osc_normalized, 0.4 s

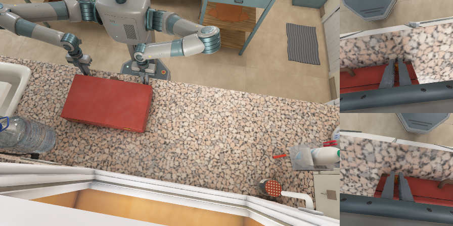R 436 -186 958, 17 -1 -99, 0 100 -1, 12. L 431 195 956, 17 1 -99, -1 100 1, 12. Base. Camera 941 426 1987, -31 -4 -95, -17 99 1

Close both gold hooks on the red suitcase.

[0.000, 0.033, 0.043, 0.000, 0.000, 0.000, 0.87, -0.001, -0.030, 0.044, 0.000, 0.000, 0.000, 0.86, 0.000, 0.000, 0.000]
